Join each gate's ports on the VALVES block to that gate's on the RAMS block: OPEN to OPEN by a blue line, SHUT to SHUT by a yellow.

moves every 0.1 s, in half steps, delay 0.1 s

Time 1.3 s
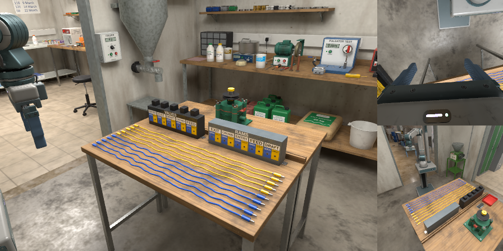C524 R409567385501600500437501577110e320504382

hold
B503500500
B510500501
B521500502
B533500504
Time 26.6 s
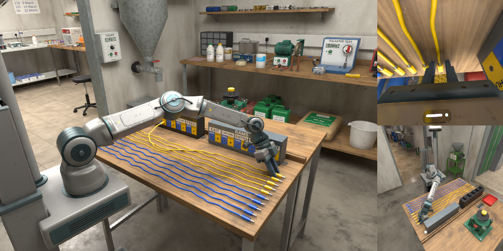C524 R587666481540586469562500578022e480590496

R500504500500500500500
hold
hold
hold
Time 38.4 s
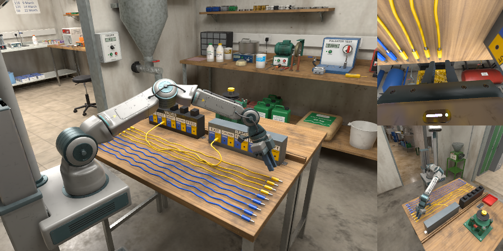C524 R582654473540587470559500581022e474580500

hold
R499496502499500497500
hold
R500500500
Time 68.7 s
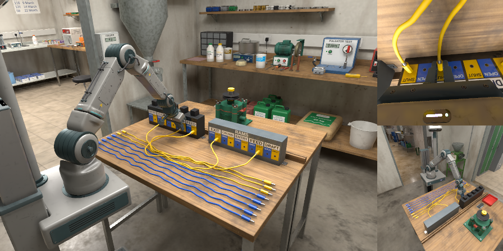C524 R485656583530587538421500562012e431542510

R498496499
hold
hold
R498496499500500500510
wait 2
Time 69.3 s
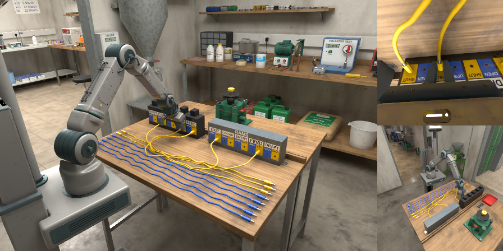C524 R485656583530587538421500562022e431542510

hold
R494490490
R485468475501500498500
R485448454501504498500
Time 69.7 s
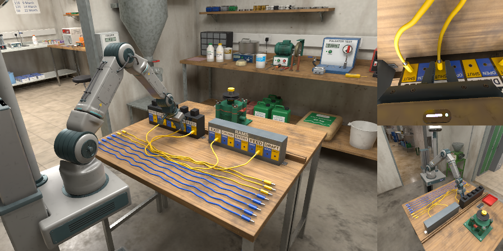C524 R484654582530587538421500562022e431541510

R497442433501512498500
R519450416500518500500
R541464406500522500500
R558474402500526500500
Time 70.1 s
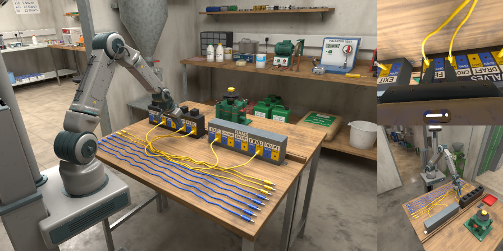C524 R485643568535586536427500568022e425531500

R561480404499530502500
R566482404499532502500
R571484407500536500500
R574488409500538500500
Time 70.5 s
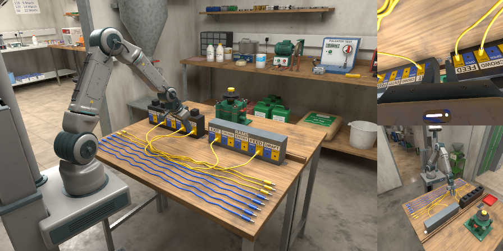C524 R498639548541587528443500582022e426526492

R575490416500538500500
R576494417498540499500
R576496422498540499500
R573498427500540500500
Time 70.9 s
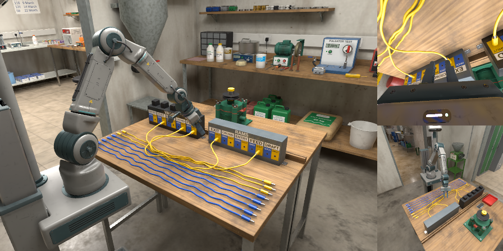C524 R514637530547587516468500595022e428526491

R575498428500540500500
R575500428498540499500e522528529
R573500431498540499500e526532531
R573502431500540500500e535534527
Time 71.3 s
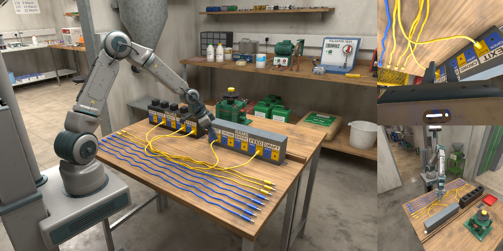C524 R529637515550587502496500600022e432530495

R576504426500540500500
R580508424500538500500
R580512424498538499500
R580518419498538499500
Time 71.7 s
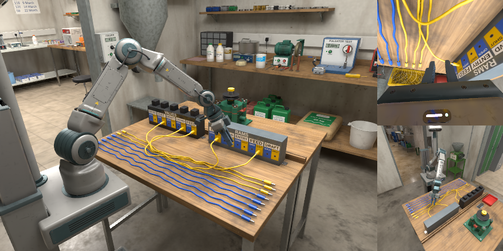C524 R545638500548587488524500597022e441538500

R580524419500534500500
R577528420501532498500
R575534419501528498500
R572540424498526499500
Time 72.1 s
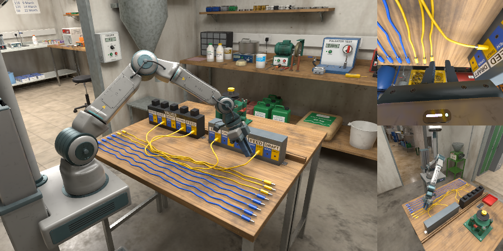C524 R561643484544587477547500588022e455550500

R571544423498522499500
R564544431501518498500
R551538444501514498500
R533526464500508500500
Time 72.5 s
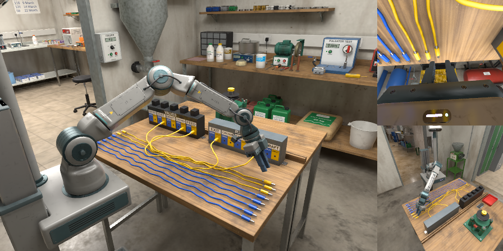C524 R575652469540587470560500580022e470564495

R515512483
hold
hold
hold
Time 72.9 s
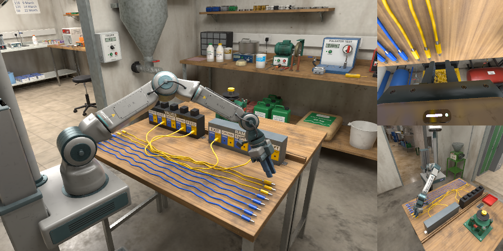C524 R578655465539587469562500579022e475569492

hold
R490518506500496500500
R481536512500492500500
R482546510500492500500
R490544506
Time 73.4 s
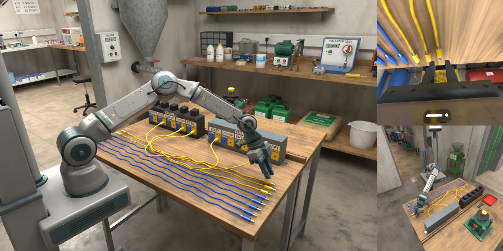C524 R576658466540587470559500580022e474568493

R497534501
R499520502
R500508500
hold
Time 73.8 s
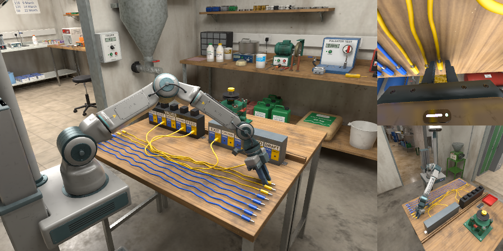C524 R575665467541587471558500581022e475571494

R500502500
R500502500500500500478
hold
hold
hold
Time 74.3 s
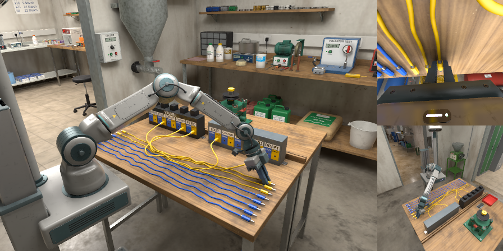C524 R575666467541587471558500581013e475571494

hold
hold
R494474503500496500500
R486444508500492500500
R476414514500484500500
